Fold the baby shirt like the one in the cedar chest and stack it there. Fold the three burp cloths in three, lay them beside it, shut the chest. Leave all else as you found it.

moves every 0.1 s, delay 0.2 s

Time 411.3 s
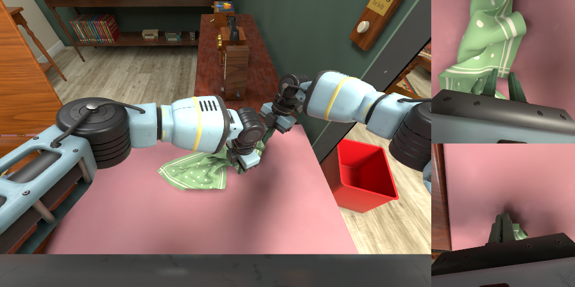C553 R544632354476595481562500421003e590559298 L517638327499600503547503412017e449561300 E500552

L498502502
L498502502499500500495
hold
L499502501500500500495
L499501502
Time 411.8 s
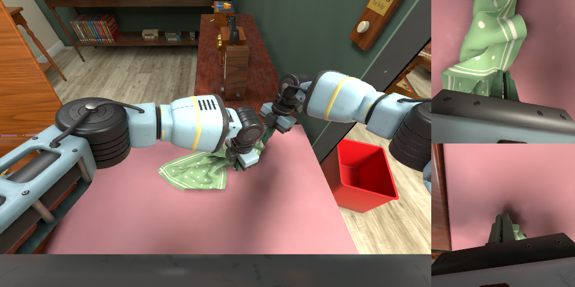C553 R544632353476595481562500421003e590559298 L516638328499600502547502412004e448561300 E500552

hold
hold
L499501501
hold
hold
hold
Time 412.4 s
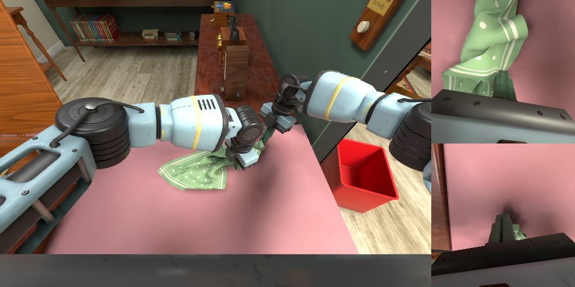C553 R544632353476595481562500421003e590559298 L516637328499600502547503412000e448561300 E500552

L500495500499500499500
L500490499498500499538
L501489500498500499500
L500492500
L500493501
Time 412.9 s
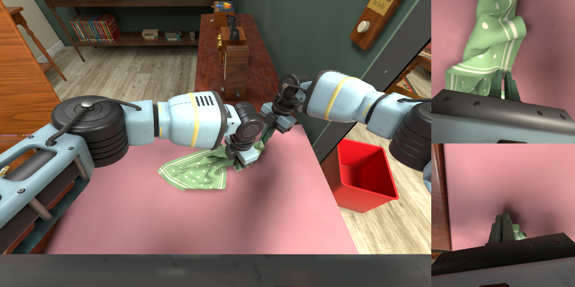C553 R544632353476595481562500421003e590559297 L516635328500600501547500412015e447560300 E500552

L500494502
L500496501
hold
hold
hold
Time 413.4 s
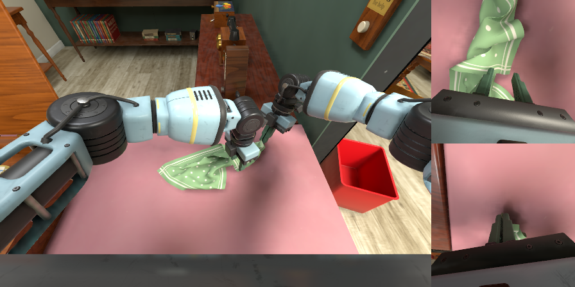C553 R544632353476595481562500421003e590559298 L516632329500600500547500412038e447558300 E500552

L502503499502500501500
L503506497503500502500
L503508496504500502500
L503510498505500502500
L502511499504500502500
L500511500502500501495e506501500
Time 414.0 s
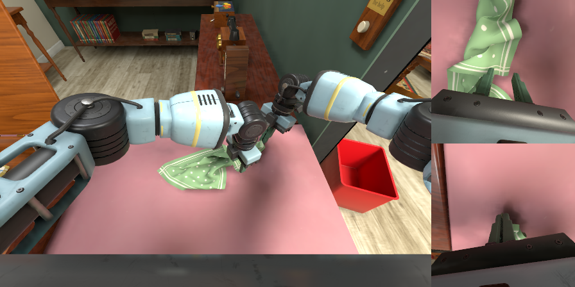C553 R544632353476595481562500421003e590559298 L517634328498600504547504412038e448559300 E500552

L499507501e502500500
L499503503500500500495
L498503504
L497503506501499500492
L497503506
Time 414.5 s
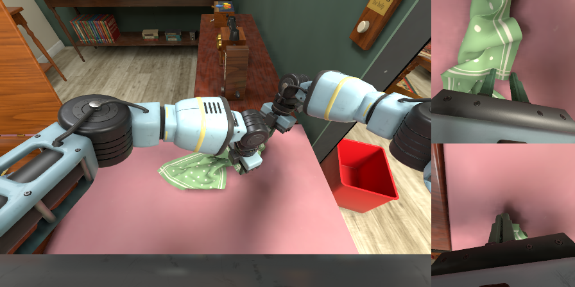C553 R544632354476595481562500421003e590559298 L517637328496600507546508412029e450559300 E500552

L497502506501500501495
L497502506
L497502505501500500493
hold
L498502503501500500497
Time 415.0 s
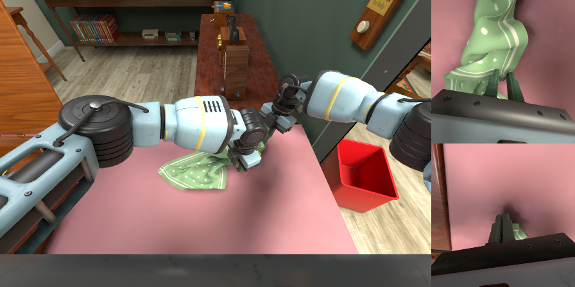C553 R544632353476595481562500421003e590559298 L516637329496600507547508412011e450559300 E500552

L498501503
L499501502500500500495
hold
L500501501
hold
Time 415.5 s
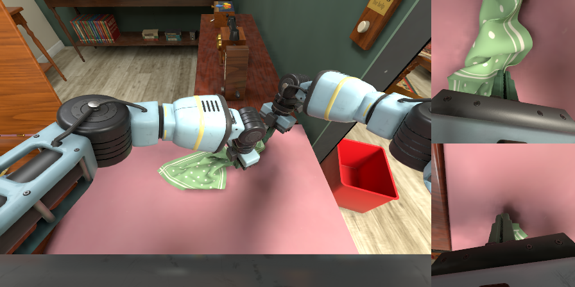C553 R544632353476595481562500421003e590559298 L516637330496600508547509412002e450559300 E500552

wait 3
R500491500501501498500 L494491496499500500500
R501481500503502495500 L489481492498501499500
R500475500504503493500 L486475491498501499500
R499475500504503493500 L486475491497501499500
R499474500503504494500 L486474492497501499500e480483503
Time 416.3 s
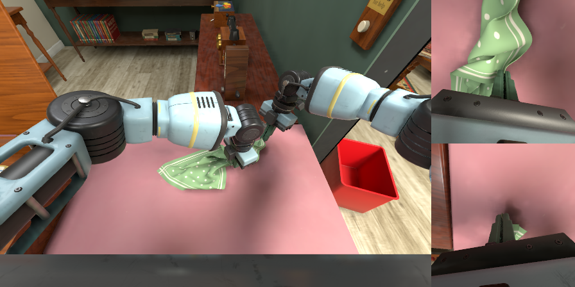C553 R544627353480597485560500420003e593554297 L513632328497600507546507412002e443556301 E500552

R498473500502505495500e503478499 L485473494497501499500
R496472499502505496500 L485472496498502500500
R494472500502506497500 L484472497499504500500
R492472500502507497500 L482471500499505500500
R490471500501507497500 L481470503499505500500
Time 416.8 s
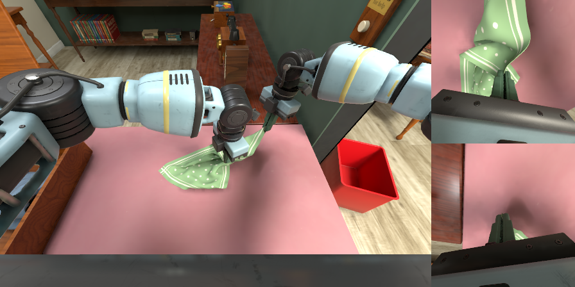C553 R542612353489599492553499415003e594543297 L505617325498600503543503410002e432547302 E500552

R488471499501507496500 L481470505499504500500
R487471499502507496500 L480470506499504500500e482482497
R487470499502507496500 L480469508499505500500e482481496
R487470499502508497500 L480468509499505500500e482483495
R486470499502508497500 L480468509499505500500e484485495
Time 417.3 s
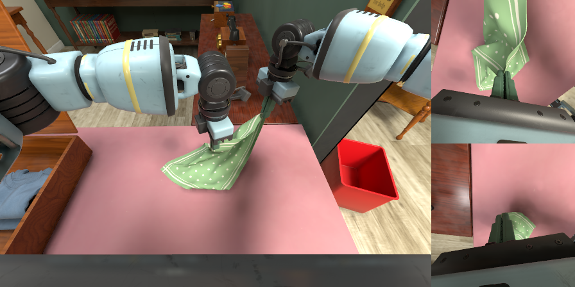C553 R537598353494600496543499410003e591535298 L496603326499600502536502407002e424540301 E500552

R487469499501507496500 L480468510499505500500e486486495
R488470498501506497500 L481468509499505500500e488486495
R488469497501506498500 L481467509500505500500e487486494
R488470496500505499500 L482468508500504500500e488487494
R488470497500505500500 L482468508500504500500e492485495
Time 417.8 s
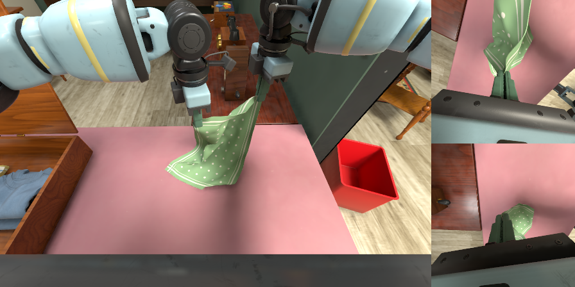C553 R530581353500600500530500405003e585526298 L485585331500600500527500404002e416532298 E500552

R489470498500505500500 L483468508500504500500
R489470497500505500500 L484468508500505500500
R488470497500504500500 L484469508500505500500
R488472496500504500500 L484469509500504500500
R489472497500504500500 L484470509500504501500
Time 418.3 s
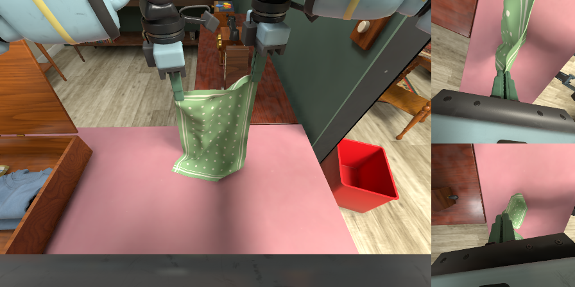C553 R524565351500600500521500402003e578518297 L475568335500600500519500402002e411524295 E500552

R489473497500504500500 L485470508500504501500
R489474497500504500500 L487471508500504500500e500485494
R489474497500505500500 L487472508500504500500e502480493
R490475497500504500500 L487473508500503501500e504479492
R490476496500504500500 L488473509501503501500e505484494
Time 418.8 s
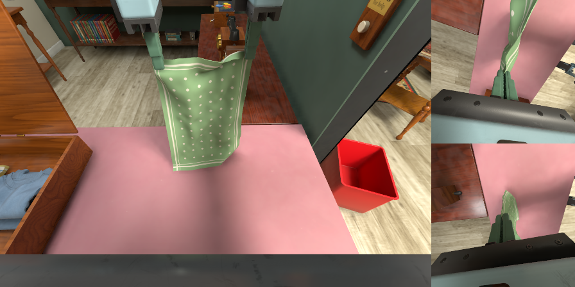C553 R517550349500600500513500401003e571511296 L467551340500600500512500401002e410517293 E500552

R491478496500504500500 L489475508500504500500e506488496
R492479498500503500500 L490477507500503500500e507485495
R495488499 L494487504
L498495502
hold
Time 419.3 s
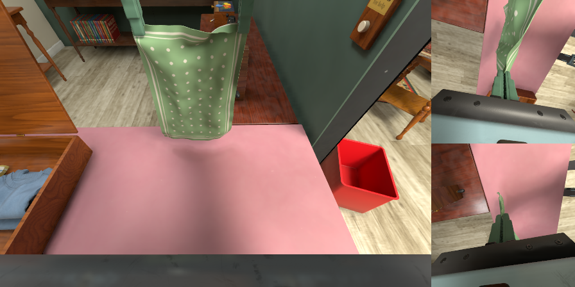C553 R512537347500600500506500400003e562505293 L461537344500600500506500400002e413508289 E500552

L500501501500501500500
L500501500
hold
hold
hold
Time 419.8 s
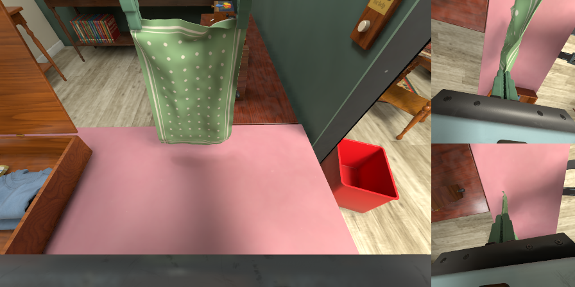C553 R512536347500600500506500400003e561505293 L460536344500600500505500400002e414507289 E500552

hold
hold
hold
hold
hold
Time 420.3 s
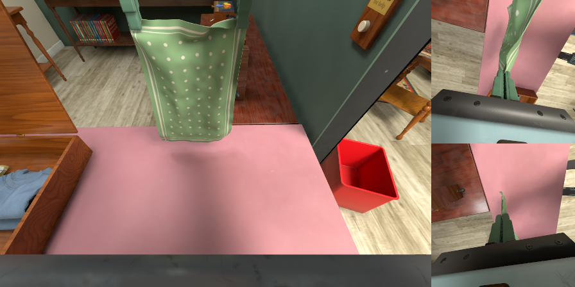C553 R512536347500600500506500400003e561505293 L460536344500600500505500400002e414507289 E500552

hold
hold
hold
hold
hold
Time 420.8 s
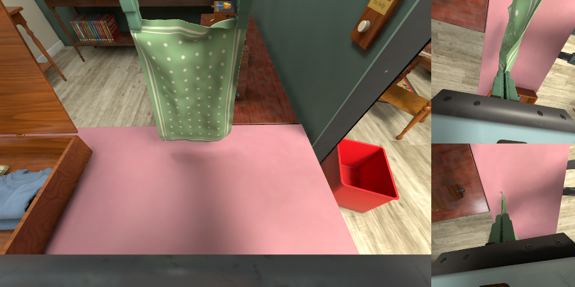C553 R512536347500600500506500400003e561505293 L460536344500600500505500400002e414507289 E500552

hold
hold
hold
hold
hold
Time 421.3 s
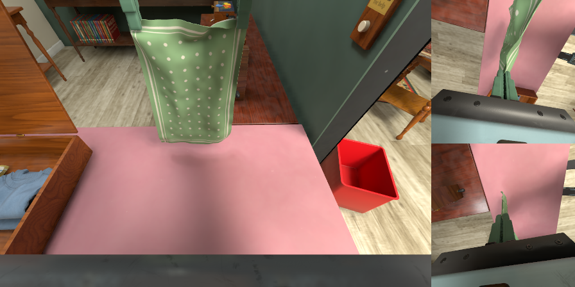C553 R512536347500600500506500400003e561505293 L460536344500600500505500400002e414507289 E500552

hold
hold
hold
hold
hold
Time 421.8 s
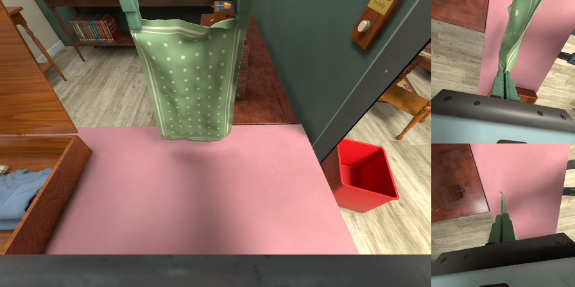C553 R512536347500600500506500400003e561505293 L460536344500600500505500400002e414507289 E500552

hold
hold
hold
hold
hold
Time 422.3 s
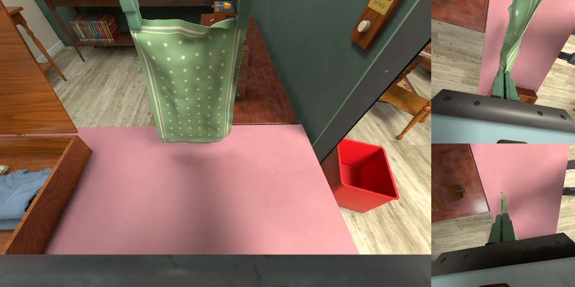C553 R512536347500600500506500400003e561505293 L460536344500600500505500400002e414507289 E500552

hold
hold
hold
hold
hold
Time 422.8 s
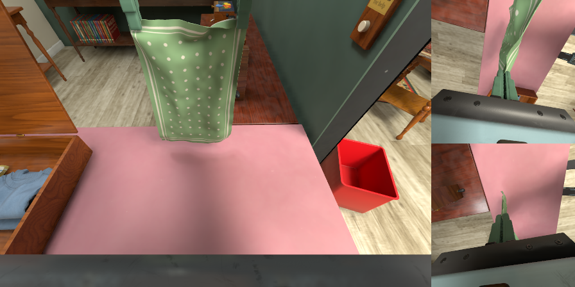C553 R512536347500600500506500400003e561505293 L460536344500600500505500400002e414507289 E500552

hold
hold
hold
hold
hold
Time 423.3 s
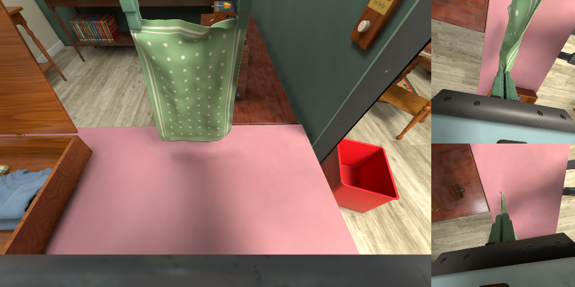C553 R512536347500600500506500400003e561505293 L460536344500600500505500400002e414507289 E500552

hold
R501501513 L497501513
R502503526 L495502526
R502506530 L495506529
R502508526 L495509525
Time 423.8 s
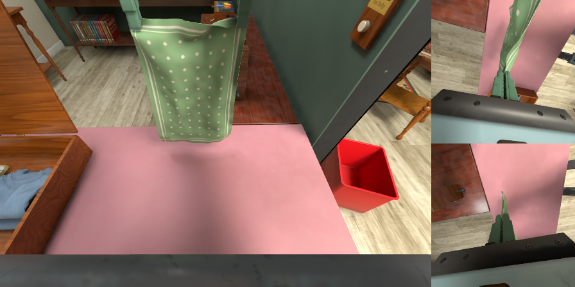C553 R512536349500600500506500400003e559506294 L459536347500600500505500400002e415508290 E500552

R502511515 L496512516
R501516503 L497516505
R502519496 L500520497
R502524491500501500500 L501524491e478507498
R502528486 L500528486
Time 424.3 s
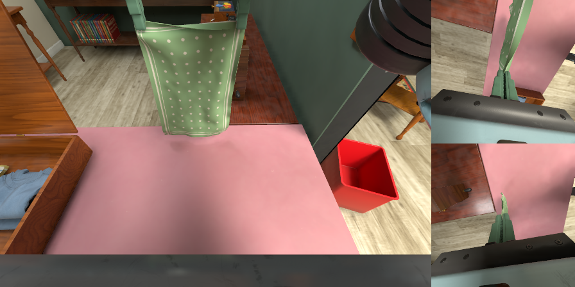C553 R513541359500600500506500400003e547512295 L457542357500600500505500400002e422512293 E500552

R501529481 L499529482
R501528478e534503500 L499528479
R502526475e531501498 L500526475
R503525472 L501526472
R503525470 L501525470
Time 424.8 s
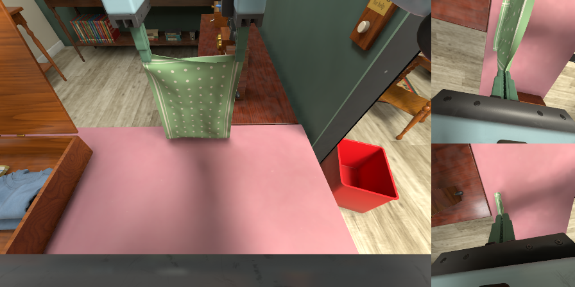C553 R513556351501600500506500400003e566514297 L458556349500600500505500400002e409517292 E500552

R503525469 L500526469e477507491
R502525468 L500526468
R502525466 L500525467
R503525466 L500525466
R503525467 L500525467
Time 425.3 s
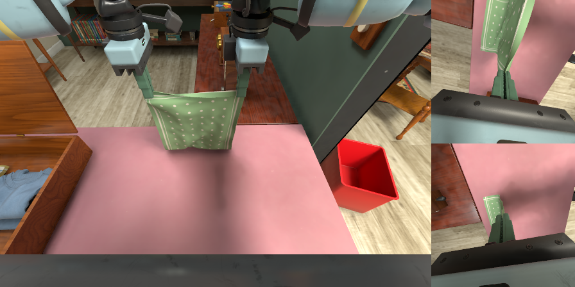C553 R514571334500600501506501400003e582516296 L459571332500600500505500400002e395523287 E500552

R503526468499501500500 L500526468499499500500e487508494
R503526468498501500500 L500526468498500500500e490507495
R503526469498500500500 L500526469498500500500
R503527469497500499500e506506500 L500527469497500501500
R503525470 L500526470
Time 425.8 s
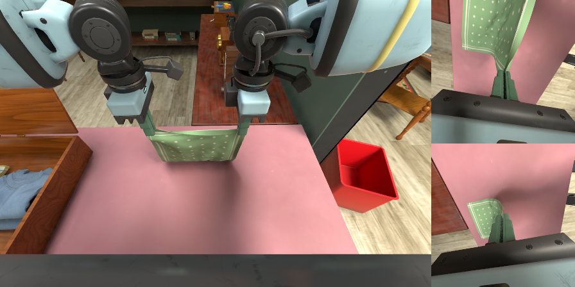C553 R515583319500600500505500400003e588519295 L460583317501600500505500400002e390527285 E500552

R503525470498501500500 L499526470498500500500
R503525470497501500500 L499525470497500500500
R502523470 L500524470
R503523470498500499500 L500523470498500501500
R503522470497500499500 L499522470497500500500e497509499
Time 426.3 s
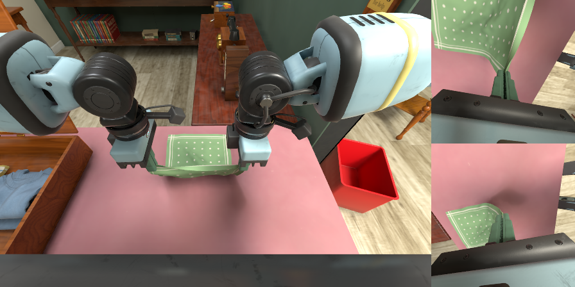C553 R516597304500600496505496400003e590524296 L460597301501600496505496400002e386533284 E500552

R503520471496500500500 L499520470496500500500e500508500
R503518471496500500500 L499519470496500501500
R504517471495500499500e497509503 L500518471495500501500
R503516471495500499500e496508504 L500517471494500500500e500511501
R503514472495501499500e497510503 L499515471494500500500
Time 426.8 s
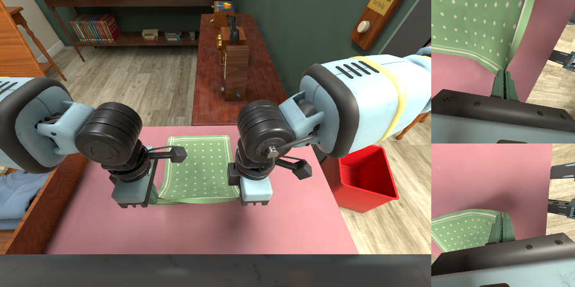C553 R517609287500600490506490401003e589530298 L461609284501600491505490401002e386540284 E500552

R502512473495501499500e498508503 L499512474496500501500
R503511480496500499500e497508502 L499511481496500501500
hold
hold
L498501498
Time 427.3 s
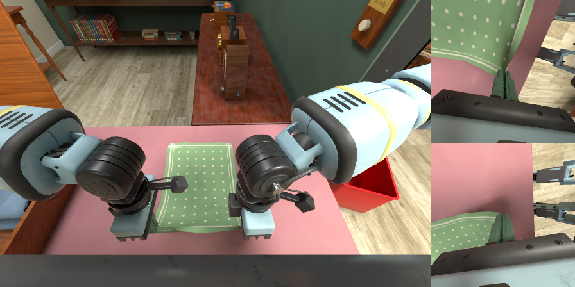C553 R517616275501599484506483402003e587534299 L462616273502598483505483402002e386544285 E500552

hold
hold
R501499508498501500500 L497500509498500501500
R500499517496501500500 L497500518497500501500
R499500522495501499500 L497500523496501500500
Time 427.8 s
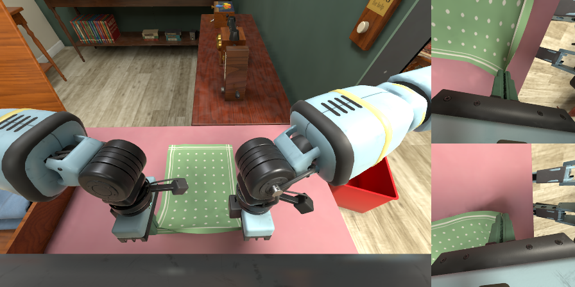C553 R517616275501599483506483402003e587534299 L462616273502598482505482402002e386544285 E500552

R499500524494501499500 L496500524495501500500
R499501524494501499500 L496500525494501500500
R499502525494501499500 L496501525494501501500
R499505526493500499500 L497504526493501501500
R499508527492500499500 L497508527493500500500
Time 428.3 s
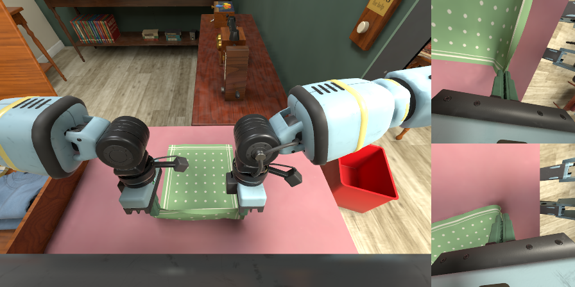C553 R516616286501597474504474403003e589537299 L461616284502597475503475403002e386545285 E500552

R499510526493500500500 L497511526492500500500
R499512524493500500500 L497513525492500500500
R499514522493500499500 L497514523493500500500
R499515520494500499500 L497515520494500501500
R499517518494500500500e486513503 L498517517495500501500e514509508
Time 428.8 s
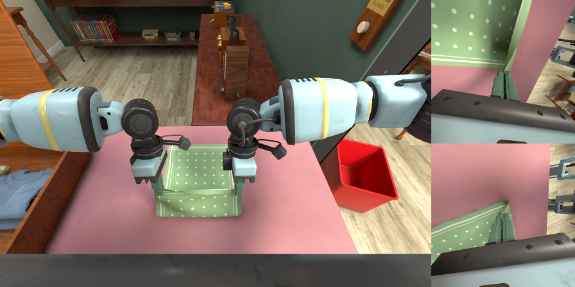C553 R515621300502592462503462408003e584545301 L459621298503592462503461408002e391550288 E500552

R500519516495500500500 L499519515495500500500e515510508
R500519514495500499500 L499520514495500500500
R501518511496500499500 L498518512495500500500
R501511506498500500500 L499511506
L500504502
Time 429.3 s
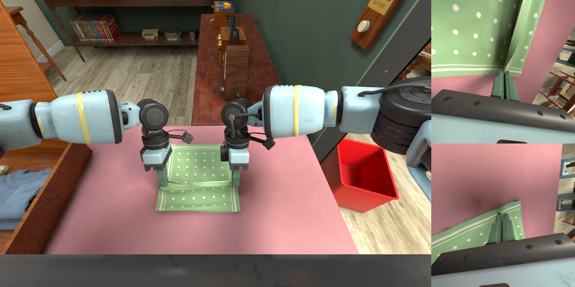C553 R515629309503588452503452412003e576553302 L459630307503588452503452412002e398555292 E500552

R501500500 L499500500
hold
R500500501501500500516 L499499500501500501517
R500498502507500500500 L499498501507500501500
R501497503513500500535 L499497503514500501528
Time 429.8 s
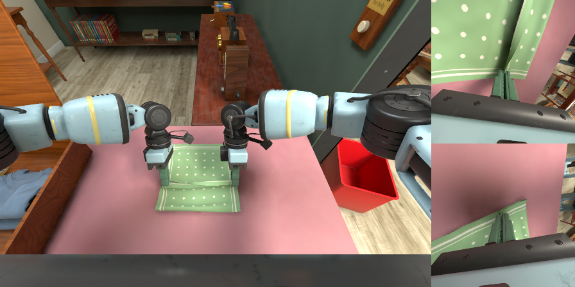C553 R515632310502587451503451413003e575555302 L459633309503587450503450413002e400558293 E500552

R500496503516500500500 L500496503517500501500
R500496503517500501539 L500496504517500501517
R499496504518500501500 L500496504517500500500e489486495
R500496504517500501500 L500496504517500500500
R500496503517500501500 L500496504517500501500
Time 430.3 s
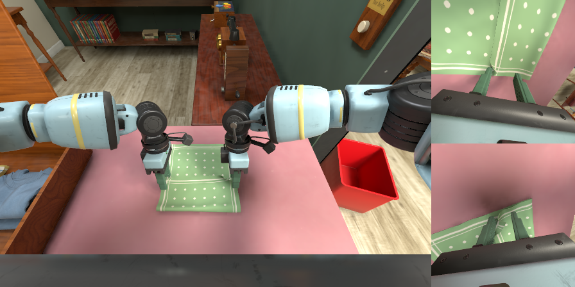C553 R515631312502596472504472404040e580548302 L458632311501596472504472404050e395553290 E500552

R500497503516500501500 L500497503516500501500
R499498502510500501500 L500498502510500500500
hold
L500500501
L500500500500500500500
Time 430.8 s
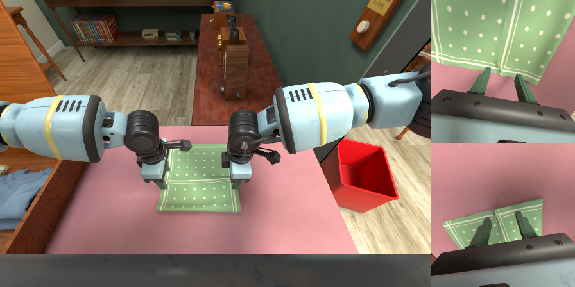C553 R514629314500600500504500400050e583541301 L458630313500600500504500400050e391549288 E500552

hold
R500500500 L500500500
R500501501500500500497 L500500501500500500488
R499505505500500500497 L500500506
R498511509 L499500512
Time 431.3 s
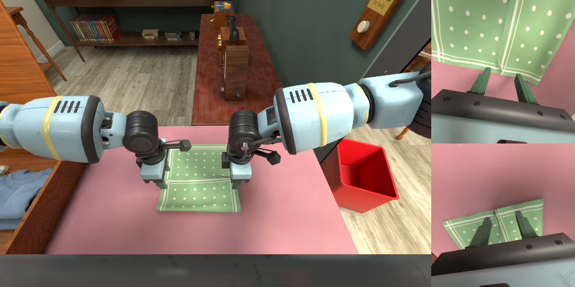C553 R514629314500600500504500400050e583541301 L458630313500600500504500400050e390548288 E500552

R497513511 L499501515
R497512512e492506502 L499501517
R498508513e492503502 L499500518
R499503514 L499500518
R499501516 L499501519
